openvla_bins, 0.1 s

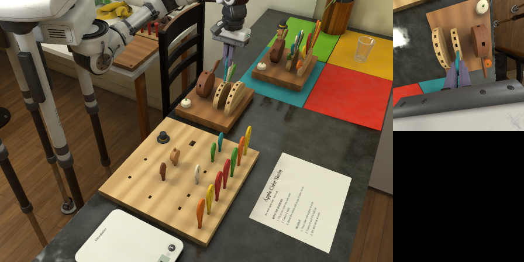R 104 -231 1222, -7 79 61, -87 -34 34, 5. Base. Camera 844, 2 -73 -68

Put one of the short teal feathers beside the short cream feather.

128 129 129 128 128 128 0 128 128 128
